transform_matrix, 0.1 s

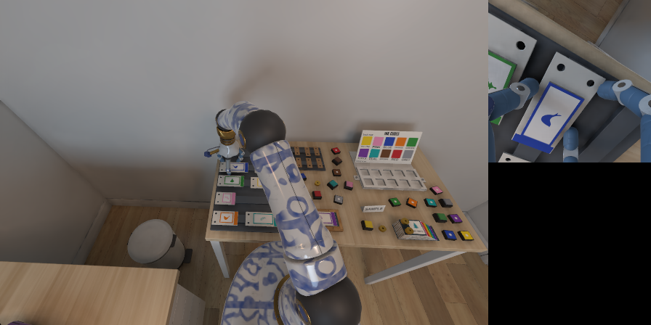R 582 229 20, 0 0 -100, 100 -1 0, 68, tips 0 -44 146, 34 21 146, -35 22 146. Base. Camera 16 153 742, 62 1 -78, 2 -100 0
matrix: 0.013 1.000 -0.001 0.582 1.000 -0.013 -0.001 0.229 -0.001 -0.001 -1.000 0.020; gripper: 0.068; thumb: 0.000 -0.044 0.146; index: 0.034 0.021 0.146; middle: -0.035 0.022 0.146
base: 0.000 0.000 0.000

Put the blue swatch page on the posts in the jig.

matrix: 0.013 1.000 -0.001 0.582 1.000 -0.013 -0.001 0.229 -0.001 -0.001 -1.000 0.022; gripper: 0.053; thumb: 0.000 -0.037 0.146; index: 0.031 0.017 0.145; middle: -0.032 0.016 0.145
